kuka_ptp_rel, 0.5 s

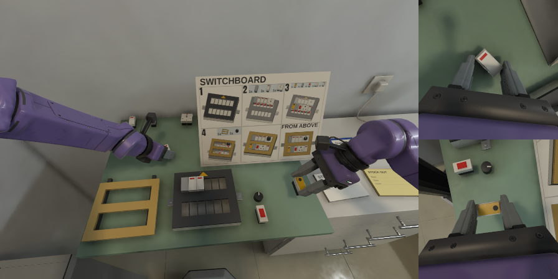R joints 140 102 47 132 81 100 -86, 351 -271 96, 1 50 -87, 100 0 1, 44. L joints 145 11 15 118 127 1 20, 531 130 33, 45 -30 -84, -55 -83 0, 48. Torso joints 741. Base. Camera 128 -5 554, 65 -4 -76, -6 -100 0

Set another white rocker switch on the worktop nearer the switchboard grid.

R: PTP_REL {A1 0.03, A2 -0.21, A3 -0.11, A4 -0.11, A5 0.14, A6 -0.17, A7 0.08}
R: GRIP(33.8)
L: PTP_REL {A1 -0.53, A2 -0.40, A3 -0.13, A4 -0.34, A5 -0.05, A6 -0.46, A7 0.43}
L: GRIP(38.5)
